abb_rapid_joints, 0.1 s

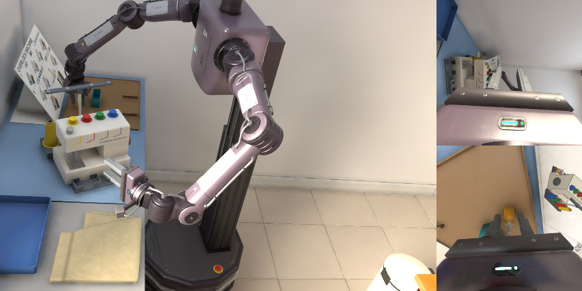R joints 69 31 -126 39 -51 13 -134, 520 -433 44, -7 -16 -99, 91 -42 0, 38. L joints 68 85 -118 81 57 57 8, 485 394 379, 56 -83 0, 0 -1 100, 32. Torso joints 873. Base. Camera 627 1388 1282, -33 -72 -61, -94 28 18
T_ROB_R: MoveAbsJ [69.0,31.2,-126.0,39.3,-50.8,13.4,-134.4], vmax, fine, tool0;
T_ROB_R: g_MoveTo 38.1;
T_ROB_L: MoveAbsJ [68.1,85.2,-118.1,81.3,56.8,56.5,8.1], vmax, fine, tool0;
T_ROB_L: g_MoveTo 32.3;
Set_torso [872.8];
Set_base [0.0,0.0,0.0];

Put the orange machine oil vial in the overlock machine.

T_ROB_R: MoveAbsJ [69.0,31.3,-126.0,39.3,-50.9,13.4,-134.4], vmax, fine, tool0;
T_ROB_R: g_MoveTo 35.1;
